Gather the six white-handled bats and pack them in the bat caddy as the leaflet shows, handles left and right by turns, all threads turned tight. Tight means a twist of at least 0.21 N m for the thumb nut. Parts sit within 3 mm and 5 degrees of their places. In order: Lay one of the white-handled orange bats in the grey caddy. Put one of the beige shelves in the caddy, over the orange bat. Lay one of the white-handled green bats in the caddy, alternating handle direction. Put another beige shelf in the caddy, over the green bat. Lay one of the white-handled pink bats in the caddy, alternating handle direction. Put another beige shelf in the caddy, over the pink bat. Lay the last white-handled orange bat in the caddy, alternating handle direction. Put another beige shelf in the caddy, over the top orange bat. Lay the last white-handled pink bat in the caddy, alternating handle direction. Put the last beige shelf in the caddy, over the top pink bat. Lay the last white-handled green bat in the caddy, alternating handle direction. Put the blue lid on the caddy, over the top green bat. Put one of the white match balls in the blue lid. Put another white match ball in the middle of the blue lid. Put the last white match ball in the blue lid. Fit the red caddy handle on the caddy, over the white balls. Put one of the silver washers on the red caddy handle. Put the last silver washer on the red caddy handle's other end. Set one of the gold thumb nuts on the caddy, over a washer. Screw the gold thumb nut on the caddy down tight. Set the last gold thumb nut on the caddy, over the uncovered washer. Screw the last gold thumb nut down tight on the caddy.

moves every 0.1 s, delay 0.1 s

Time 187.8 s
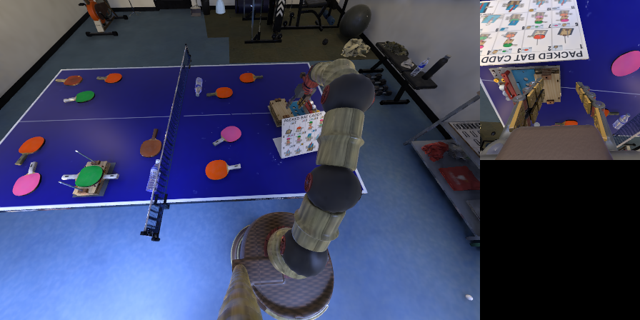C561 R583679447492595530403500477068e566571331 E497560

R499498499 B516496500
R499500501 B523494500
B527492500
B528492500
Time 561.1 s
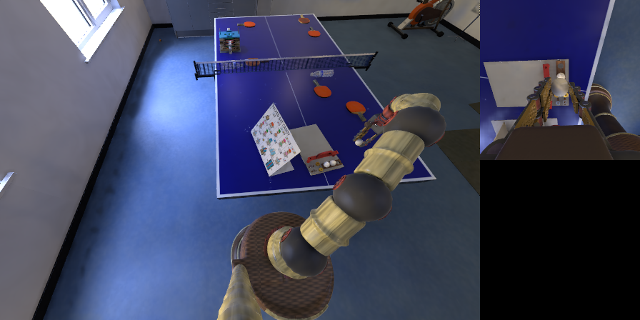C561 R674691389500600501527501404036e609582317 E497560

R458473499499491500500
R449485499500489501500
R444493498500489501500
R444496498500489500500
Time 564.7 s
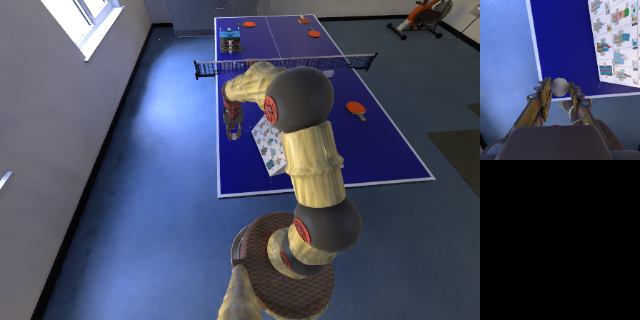C560 R492677387500600500600500505036e526550304 E497560

hold
hold
R502499499
R503499499
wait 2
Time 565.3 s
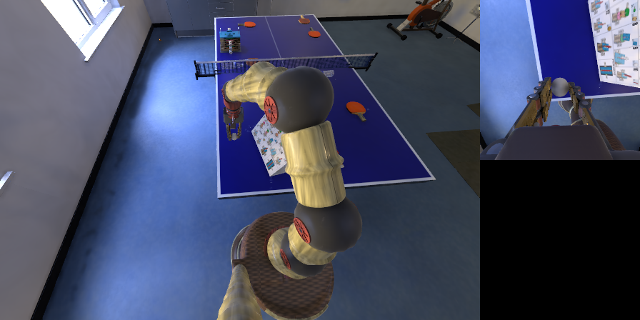C560 R492677387500600500600500504036e526551304 E497560

hold
hold
B499504497
B498509493
B497514489
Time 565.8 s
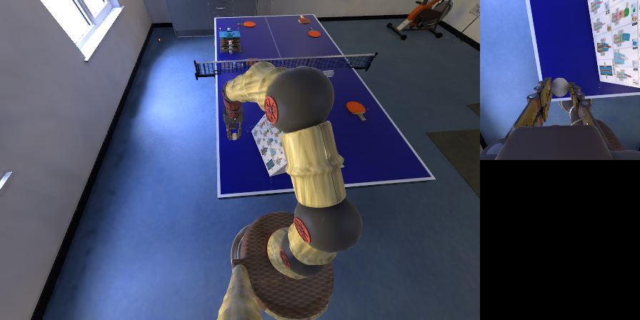C561 R492677387500600500600500504036e525551304 E497560

B497519486
B496524482
B494529479
B494533475
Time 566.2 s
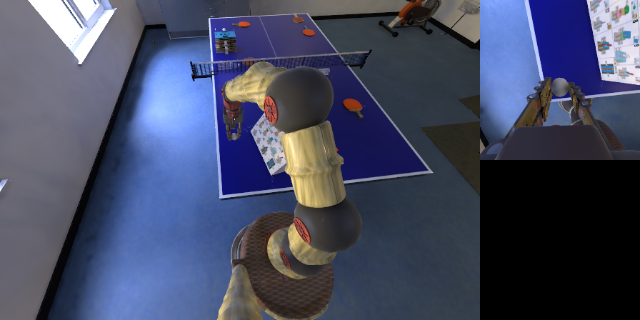C560 R492677387500600500600500505036e525551304 E497560

B493537472
B493541469
B492545467
B492548465
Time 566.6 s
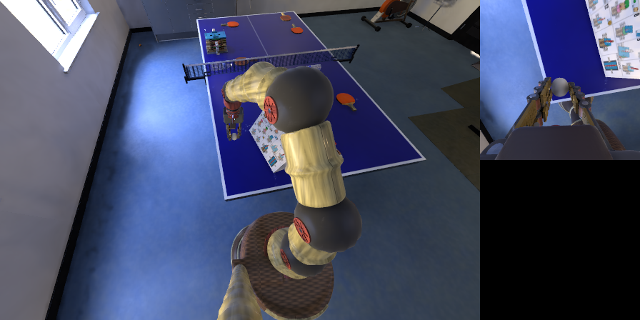C560 R492677387500600500600500504036e525551304 E497560

B491551462
B491553460
B491555459
B490557458
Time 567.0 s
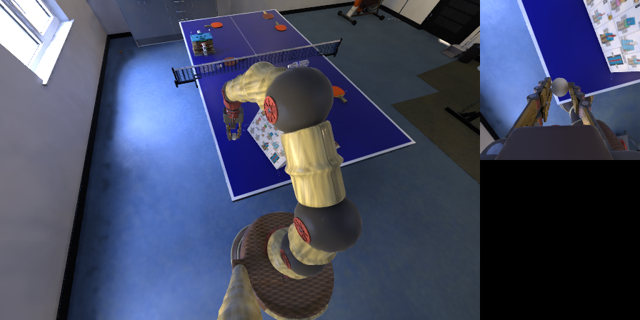C560 R492677387500600500600500504036e525551304 E497560

B490558457
B490558457
B490559457
B491559456
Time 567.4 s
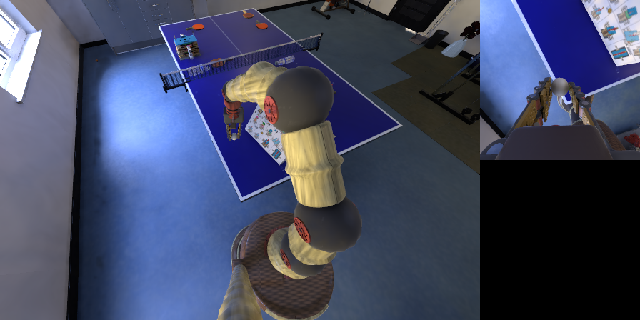C560 R492677387500600500600500504036e526551304 E497560

B491558457
B491556458
B491555459
B491553461
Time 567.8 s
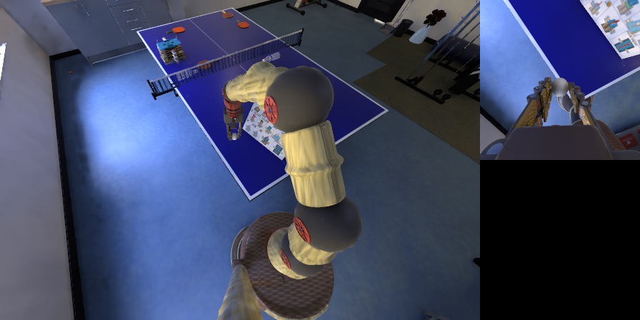C560 R492677387500600500600500504036e526551305 E497560

B491550463
B492547464
B492544467
B493541470
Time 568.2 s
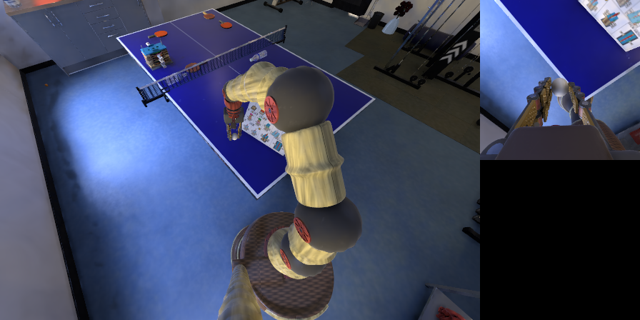C560 R493677387500600500600500504036e526551305 E497560

B493537473
B494533476
B495528479
B496523482
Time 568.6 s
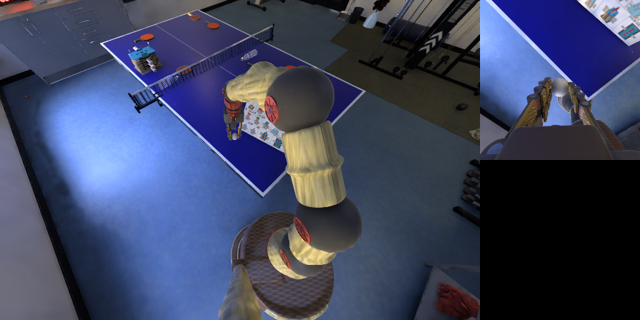C560 R493677387500600500600500504036e527551304 E497560

B496518486
B497513490
B499509494
hold
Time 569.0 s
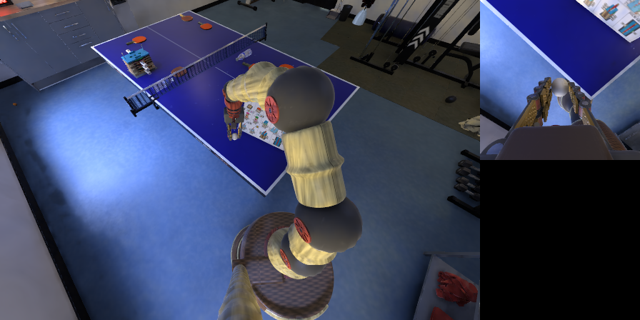C560 R493677387500600500600500504036e527550304 E497560

B501503499
B502506498
B503511497
B504516496
